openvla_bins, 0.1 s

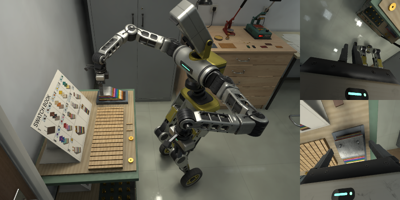R -301 -78 1316, -5 76 64, -8 -65 76, 110. L 119 226 879, -5 76 65, -47 -59 65, 14. Base. Camera 915, 5 -76 -65

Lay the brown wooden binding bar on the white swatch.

125 116 129 122 140 139 255 128 128 128 128 128 128 32 128 128 128
